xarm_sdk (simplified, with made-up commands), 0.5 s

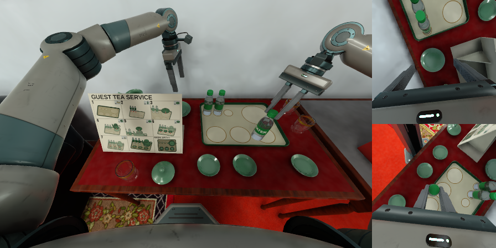R 485 -373 228, -22 35 -91, 86 50 -1, 33. L 732 16 226, -2 -13 -99, -98 22 -1, 128. Base. Head 0 50. Camera 133 -29 592, 64 2 -77, 0 -100 -2
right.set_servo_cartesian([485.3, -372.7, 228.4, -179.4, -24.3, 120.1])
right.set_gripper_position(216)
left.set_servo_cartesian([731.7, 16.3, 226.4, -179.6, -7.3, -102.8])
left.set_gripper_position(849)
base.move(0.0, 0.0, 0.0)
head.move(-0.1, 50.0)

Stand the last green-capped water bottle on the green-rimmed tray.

right.set_servo_cartesian([624.0, -325.4, 232.9, -179.9, -24.0, 120.0])
right.set_gripper_position(176)
left.set_servo_cartesian([742.9, 159.1, 224.5, -179.9, -3.4, -112.2])
left.set_gripper_position(850)
base.move(-0.1, 0.1, 0.0)
